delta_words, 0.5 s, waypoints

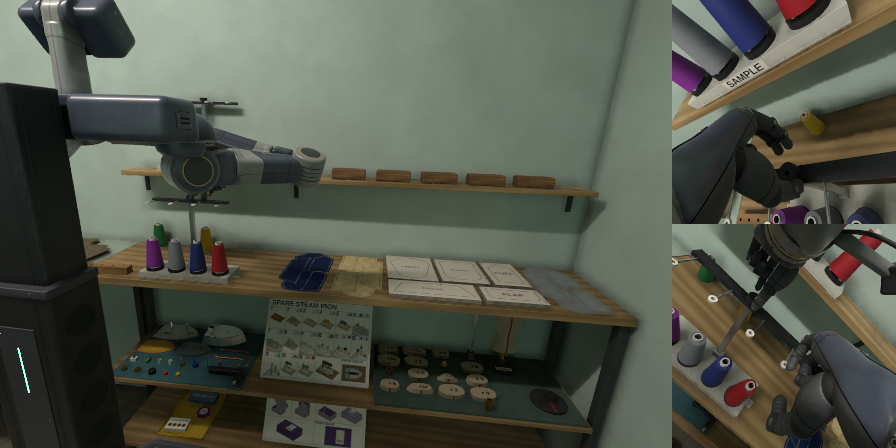R -394 227 1060, -1 100 8, -9 -8 99, 20, tips 17 23 106, 17 71 107, 6 43 74, -10 40 66, -22 39 60. L -500 237 1198, -1 100 5, 27 5 -96, 38, tips 15 -16 125, 23 -69 125, 6 -70 125, -10 -41 61, -22 -40 56. Base. Camera 522, 1 27 96, 100 -3 0

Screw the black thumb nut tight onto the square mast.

R left 1 tipaway 0 open 1t500499501i500500500m500500500r500500500l500500500 L left 16 tipaway 0 close 19t495488498i500500500m500500500r500500500l500500500 B500500500
